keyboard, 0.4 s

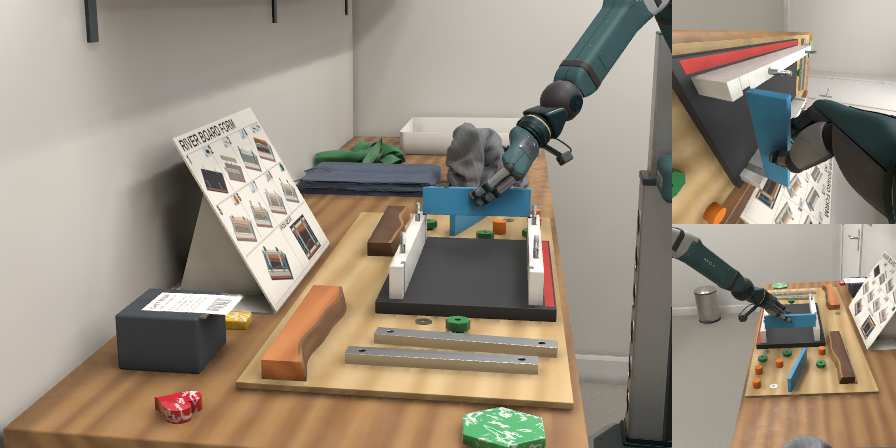R 252 345 1675, -72 68 16, -16 6 -99, 7, tips 15 34 124, 21 56 126, 4 55 126. Base. Camera 462, 0 23 97, 100 1 0

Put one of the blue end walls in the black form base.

> f5 x7
